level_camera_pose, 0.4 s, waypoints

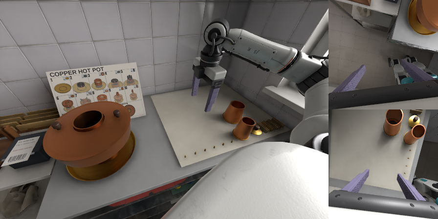R 158 320 443, 3 100 8, 33 7 -94, 100. L -390 238 -68, 0 100 0, 77 0 64, 128. Base. Head -40 40. Camera 1367, 0 64 77, 100 0 0
R540580361503600508533507406100 L402560233500600500577500564128 B500500500 E500500

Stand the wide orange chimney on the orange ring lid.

R576587372511598516570504429100
